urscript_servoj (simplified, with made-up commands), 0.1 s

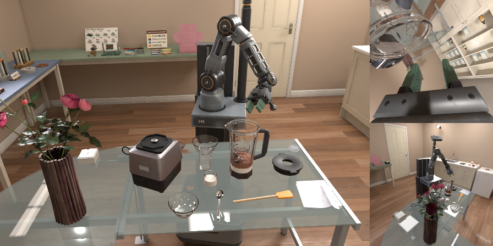R joints -65 11 135 -76 67 -14, 348 223 362, 83 -34 -45, 52 77 38, 46. Torso joints 587. Base. Camera 1635 140 927, -88 -17 -45, -18 98 -3
servoj([-1.1367, 0.1838, 2.3485, -1.3246, 1.1652, -0.2372])
rq_move(129)
set_torso([0.587])
set_base([0.000, 0.000, 0.0000])

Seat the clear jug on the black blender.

servoj([-1.2695, 0.2561, 2.3374, -1.3163, 1.1966, -0.2667])
set_base([0.000, 0.000, 0.0005])
